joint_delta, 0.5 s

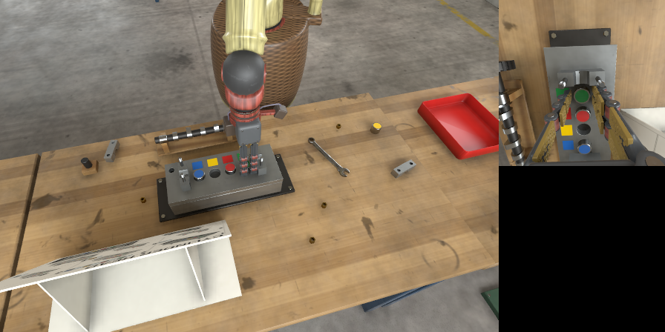R joints -3 20 34 92 0 34 71, 586 33 97, 1 0 -100, 93 38 1, 38. Torso joints 252. Base. Camera 1027 107 705, -57 -8 -82, -14 99 -1

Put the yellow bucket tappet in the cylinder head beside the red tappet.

R498449472516499562503506
